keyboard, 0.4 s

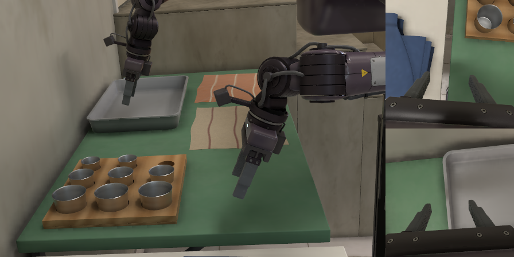R -221 444 1454, -31 95 1, 6 1 100, 72. L 51 442 869, -39 92 2, 6 0 100, 75. Base. Camera 556, -3 36 93, 100 8 0

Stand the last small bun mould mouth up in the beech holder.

R> a3 w11
